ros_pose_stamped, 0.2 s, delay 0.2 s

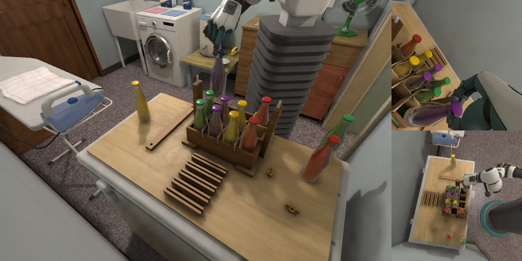R 422 -445 1171, -9 -23 -97, 93 -36 0, 19, tips 15 30 124, 23 63 125, 6 66 125, -10 42 56, -22 42 51. Base. Camera 1053 -531 1425, -71 -1 -70, 2 100 -3
pose: {position: {x: 0.4223, y: -0.4447, z: 1.1711}, orientation: {x: 0.818, y: 0.561, z: -0.103, w: 0.072}}
gripper: {position: 0.0194}
thumb: {thumb_x: 0.0148, thumb_y: 0.0298, thumb_z: 0.1239}
index: {index_x: 0.0232, index_y: 0.0628, index_z: 0.1249}
middle: {middle_x: 0.0056, middle_y: 0.0656, middle_z: 0.1248}
ring: {ring_x: -0.0099, ring_y: 0.0421, ring_z: 0.0563}
little: {little_x: -0.0218, little_y: 0.0416, little_z: 0.0509}
base: {forward: 0.0000, left: 0.0000, turn_left: 0.000}

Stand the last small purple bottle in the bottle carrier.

pose: {position: {x: 0.4552, y: -0.4107, z: 1.1778}, orientation: {x: 0.723, y: 0.680, z: -0.088, w: 0.084}}
gripper: {position: 0.0048}
thumb: {thumb_x: 0.0156, thumb_y: 0.0457, thumb_z: 0.1190}
index: {index_x: 0.0226, index_y: 0.0550, index_z: 0.1225}
middle: {middle_x: 0.0056, middle_y: 0.0577, middle_z: 0.1219}
ring: {ring_x: -0.0104, ring_y: 0.0416, ring_z: 0.0569}
little: {little_x: -0.0213, little_y: 0.0412, little_z: 0.0512}
base: {forward: 0.0001, left: -0.0001, turn_left: 0.000}
